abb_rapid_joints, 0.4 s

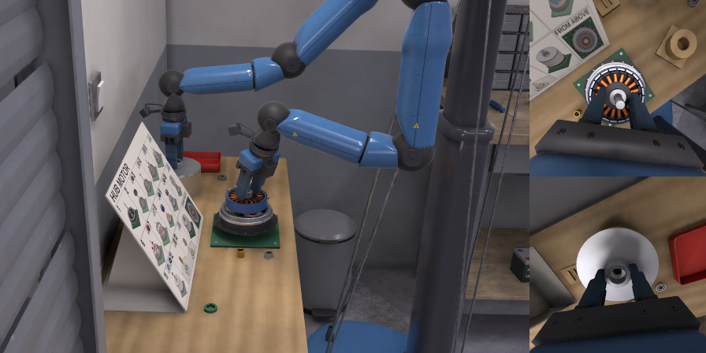R joints -8 36 49 0 -86 -161, 632 -141 90, -1 0 -100, -19 -98 0, 43. L joints -11 -9 114 11 -88 147, 427 102 118, 24 -25 -94, -72 -69 0, 42. Torso joints 781. Base. Camera 434 1633 838, -3 -91 -41, -100 2 3
T_ROB_R: MoveAbsJ [-7.8,36.4,49.2,-0.1,-86.0,-161.1], vmax, fine, tool0;
T_ROB_R: g_MoveTo 43.0;
T_ROB_L: MoveAbsJ [-11.4,-8.6,113.8,11.2,-88.4,146.7], vmax, fine, tool0;
T_ROB_L: g_MoveTo 41.7;
Set_torso [781.3];
Set_base [0.0,0.0,0.0];

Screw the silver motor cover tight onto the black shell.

T_ROB_R: MoveAbsJ [-6.9,30.1,65.5,-0.2,-95.7,-132.7], vmax, fine, tool0;
T_ROB_R: g_MoveTo 33.0;
T_ROB_L: MoveAbsJ [-4.8,-9.9,118.1,13.0,-92.6,141.2], vmax, fine, tool0;
Set_base [0.0,0.1,0.0];
